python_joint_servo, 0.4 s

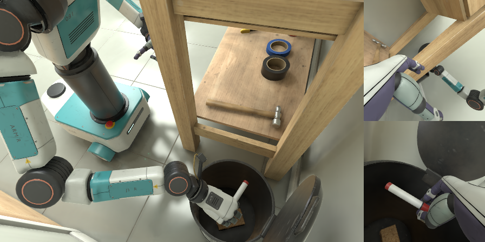R joints 42 39 -40 90 -1 -41 68, 677 -240 309, 26 12 -96, 95 -21 24, 8, tips 15 35 122, 21 58 122, 4 57 122, -12 59 119, -27 64 107. L joints -39 27 6 123 141 -52 -44, 240 122 476, 0 -100 0, -100 0 0, 93, tips 15 10 122, 24 -103 119, 6 -105 123, -8 -31 78, -19 -32 71. Torso joints 21. Camera 674 -381 1018, -32 44 -84, 91 40 -13
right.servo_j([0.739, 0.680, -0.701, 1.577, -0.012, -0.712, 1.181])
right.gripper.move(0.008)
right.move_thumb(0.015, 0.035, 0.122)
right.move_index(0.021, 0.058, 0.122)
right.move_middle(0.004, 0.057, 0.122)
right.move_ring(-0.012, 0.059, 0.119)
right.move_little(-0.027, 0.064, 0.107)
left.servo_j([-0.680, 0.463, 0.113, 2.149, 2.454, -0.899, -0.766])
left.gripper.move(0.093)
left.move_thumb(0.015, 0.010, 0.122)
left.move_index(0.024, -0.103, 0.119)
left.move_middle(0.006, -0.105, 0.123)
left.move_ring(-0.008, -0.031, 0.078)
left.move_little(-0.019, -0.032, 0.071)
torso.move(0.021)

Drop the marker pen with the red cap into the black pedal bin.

right.servo_j([0.737, 0.682, -0.700, 1.584, -0.012, -0.716, 1.182])
right.gripper.move(0.010)
right.move_thumb(0.015, 0.034, 0.122)
right.move_index(0.021, 0.060, 0.122)
right.move_middle(0.004, 0.058, 0.122)
right.move_ring(-0.012, 0.060, 0.119)
right.move_little(-0.027, 0.065, 0.107)
left.move_thumb(0.015, 0.009, 0.122)
left.move_little(-0.018, -0.032, 0.071)
